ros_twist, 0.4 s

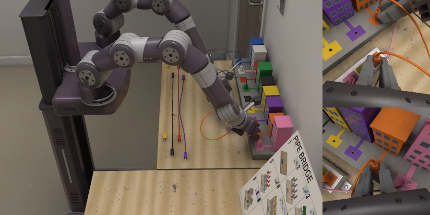R 623 -222 55, 50 43 -75, 65 -76 1, 18. L 541 -119 57, 42 -50 -76, -77 -64 0, 18. Base. Camera 364 -1375 1049, -5 79 -61, 100 3 -5

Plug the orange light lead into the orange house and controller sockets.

right_twist: {linear: {x: -0.053, y: -0.042, z: 0.113}, angular: {x: -0.19, y: -0.04, z: -0.05}}
right_gripper: {position: 0.018}
left_twist: {linear: {x: -0.042, y: 0.050, z: 0.102}, angular: {x: 0.19, y: -0.05, z: -0.04}}
left_gripper: {position: 0.018}
cmd_vel: {linear: {x: 0.000, y: 0.000}, angular: {z: 0.000}}
